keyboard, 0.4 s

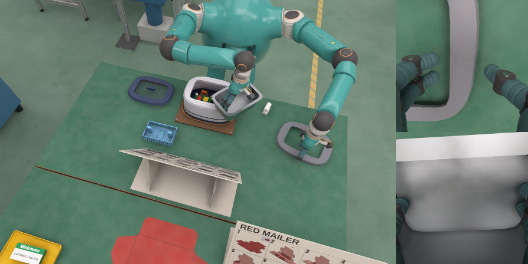R 164 930 707, 0 100 0, -82 0 -57, 123, tips 0 -70 147, 12 70 148, -12 70 148. L 446 1057 544, -1 100 0, -51 0 -86, 50, tips 0 34 145, 12 -33 146, -12 -33 146. Base. Camera 1100, 0 86 52, 100 0 0

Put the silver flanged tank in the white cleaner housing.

R> a76 r35 w67 e37 z3 thumb 0 -1 -1 index 0 1 -1 middle 0 1 -1
